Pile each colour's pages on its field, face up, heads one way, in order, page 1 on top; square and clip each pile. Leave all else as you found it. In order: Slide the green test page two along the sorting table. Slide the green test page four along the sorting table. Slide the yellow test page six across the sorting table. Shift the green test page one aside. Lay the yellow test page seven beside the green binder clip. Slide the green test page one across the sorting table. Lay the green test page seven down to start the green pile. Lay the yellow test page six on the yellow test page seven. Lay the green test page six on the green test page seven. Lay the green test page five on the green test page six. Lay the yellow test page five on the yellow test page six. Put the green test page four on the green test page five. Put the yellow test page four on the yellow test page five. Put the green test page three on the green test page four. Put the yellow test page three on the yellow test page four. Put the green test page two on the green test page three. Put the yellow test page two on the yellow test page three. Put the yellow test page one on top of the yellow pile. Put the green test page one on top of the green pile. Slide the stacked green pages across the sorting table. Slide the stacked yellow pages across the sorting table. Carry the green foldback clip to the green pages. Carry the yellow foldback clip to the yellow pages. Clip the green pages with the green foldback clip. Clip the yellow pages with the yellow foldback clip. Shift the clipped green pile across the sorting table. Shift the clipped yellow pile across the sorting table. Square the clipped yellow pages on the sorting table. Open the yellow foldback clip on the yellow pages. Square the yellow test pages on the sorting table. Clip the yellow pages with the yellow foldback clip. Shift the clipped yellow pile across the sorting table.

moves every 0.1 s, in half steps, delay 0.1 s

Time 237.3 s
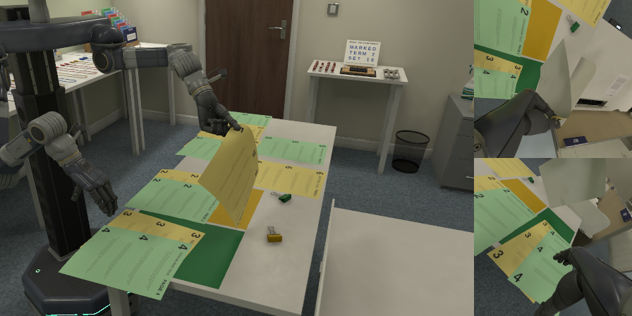C527 R407650473487599502597514481096t515488623i521605625m504607626r488607622l472604602e330640496 L504597487566509426506400493000t515459626i516446626m507455562r490457556l478458551e452574595

B510567502
B511568502
B511567502
B510565503
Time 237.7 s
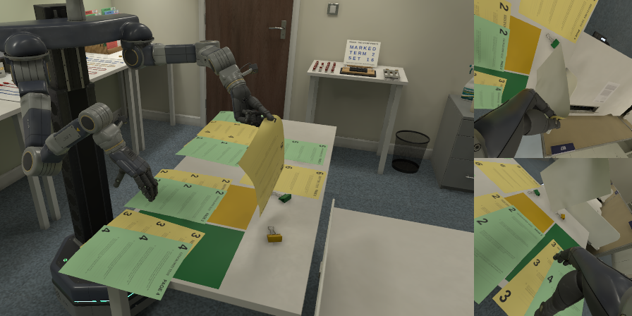C527 R431650493486599502597514481096t515488623i521605625m504607626r488607622l472604602e354640515 L528597508567509426506400494000t515459626i516446626m507455562r490457556l478458551e475574615

B510562503
B509558502
B508554501
L494498499 B507548501
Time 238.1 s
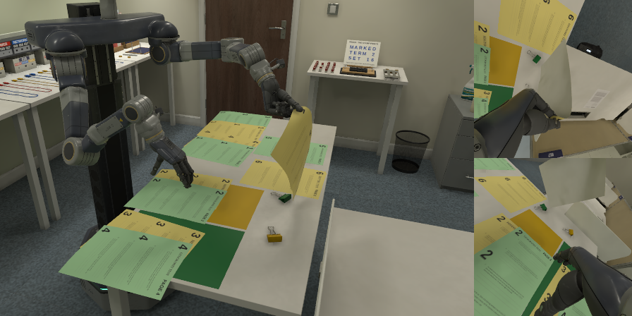C527 R454650512486599502597514482096t515488623i521605625m504607626r488607622l472604602e376640533 L551597528567509427506400494000t515459626i516446626m507455562r490457556l478458551e497574634

B507541502
B506534502
B504526501
B503517500
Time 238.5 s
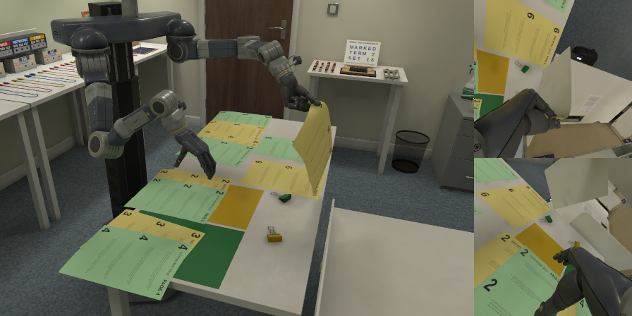C527 R469649525486599502597514482096t515488623i521605625m504607626r488607622l472604602e391640545 L566597541568509427506400494000t515459626i516446626m507455562r490457556l478458551e512574647

B501508500
hold
hold
hold
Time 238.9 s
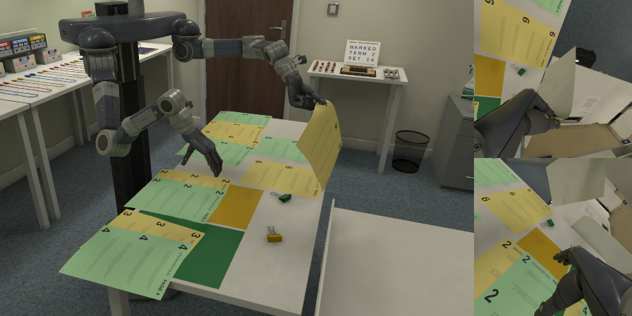C527 R473650528486599502597514482096t515488623i521605625m504607626r488607622l472604602e395640549 L569597544568509427506400494000t515459626i516446626m507455562r490457556l478458551e515574650

hold
hold
hold
hold
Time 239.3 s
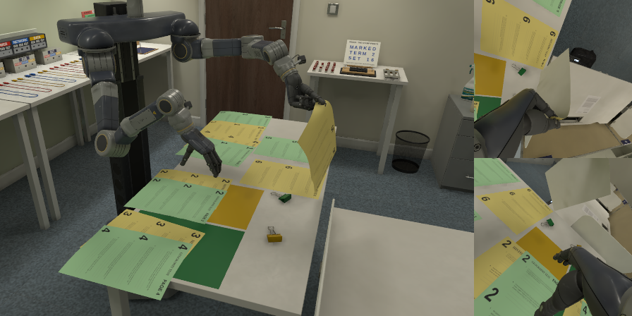C527 R473650528486599502597514482096t515488623i521605625m504607626r488607622l472604602e395640549 L569597544568509427506400494000t515459626i516446626m507455562r490457556l478458551e515574650

R497498501
hold
hold
hold
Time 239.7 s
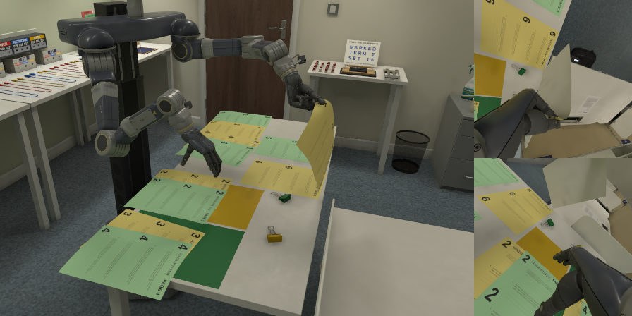C527 R472650528486599502597514482096t515488623i521605625m504607626r488607622l472604602e395640549 L569597544568509427506400494000t515459626i516446626m507455562r490457556l478458551e515574650

L482520521500502500500
L463542538
L458550549502502501500
L457552553
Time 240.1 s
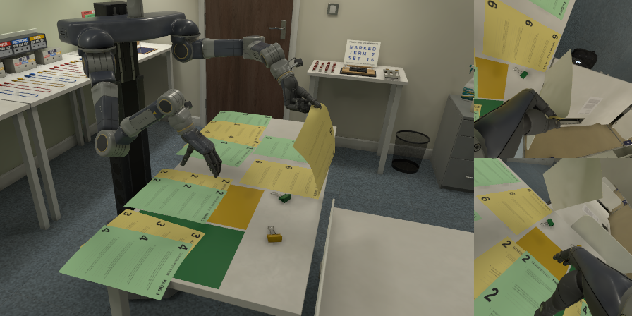C527 R473650528486599502597514482096t515488623i521605625m504607626r488607622l472604602e395640549 L565602548567509426506400493000t515459626i516446626m507455562r490457556l478458551e517576656

L457556558503502503500e509516554
L456560559504500506500
L455560561507500505500
L454558560507500505500
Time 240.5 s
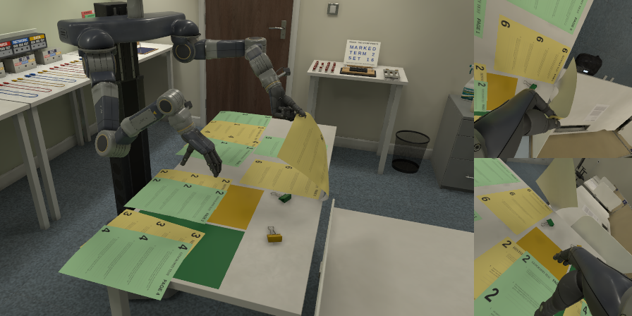C527 R473650528486599502597514482096t515488623i521605625m504607626r488607622l472604602e395640548 L556615560566512426508401491000t515459626i516447626m507455562r490457556l478458551e519580669

L453556562507500505500
L455556563507500505500
L455558561506500507500
R505500504 L456562559506500507500
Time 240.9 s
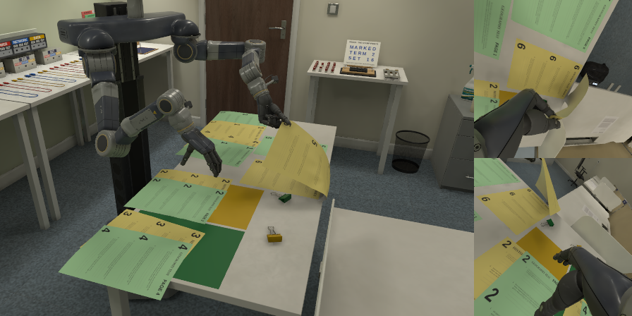C527 R473649528486599502597514482096t515488623i521605625m504607626r488607622l472604602e395640548 L546628574566518427512402486000t515459626i516447626m507455562r490457556l478458551e519585680

R534504517500502500500 L458566556507500505500e492524534
R566506534500506500500 L462568551507500505500
R580508542500508500500 L466570546508500506500
R583508541500506500500 L468572543508500508500
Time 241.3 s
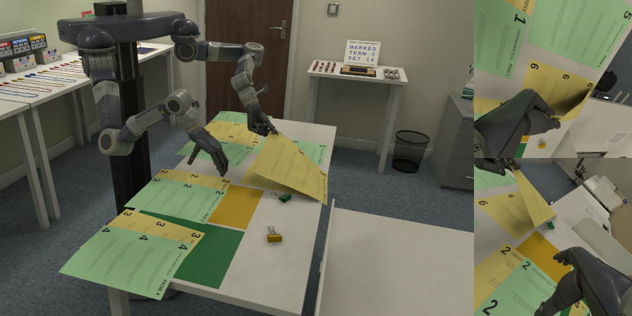C527 R480650531486599503597514481096t515488623i521605625m504607626r488607622l472604602e399638549 L536643586565524428516403482000t515459626i516447626m507455562r490457556l478458551e517591689

R583508541498506499500 L472570538508500508500
R580508542499508497500 L475568533509500509500
R580508542501508498500 L476566529509500509500i502511496
R581508540501506498500 L480562526508500506500
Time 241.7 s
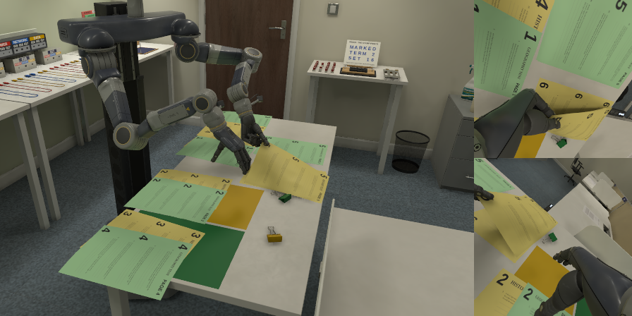C527 R499653541486599503596514475096t515488623i521605625m504607626r488607622l472604602e412633551 L530659595563533429522405476000t515459626i516447626m507455562r490457556l478458551e514598694

R581508540501506498500 L485552520507500505500
R581508540501506498500 L490540513
R581508540498506499500 L491536509502500501500
R573506537498506499500 L491532509502500501500
